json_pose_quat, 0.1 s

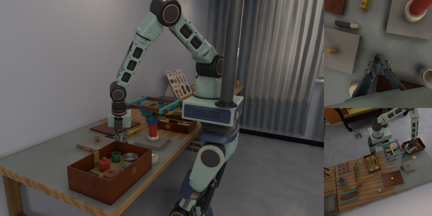R 345 272 835, 12 -23 -97, -89 -45 0, 12. Base. Camera -245 1054 1273, 43 -87 -25, -89 -45 3
{"arm": {"position": [0.345, 0.272, 0.835], "rotation": [0.066, 0.845, -0.518, 0.113], "gripper": 0.012}, "base": [0.000, 0.000, 0.000]}

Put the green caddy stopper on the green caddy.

{"arm": {"position": [0.345, 0.272, 0.840], "rotation": [0.066, 0.845, -0.518, 0.112], "gripper": 0.000}}
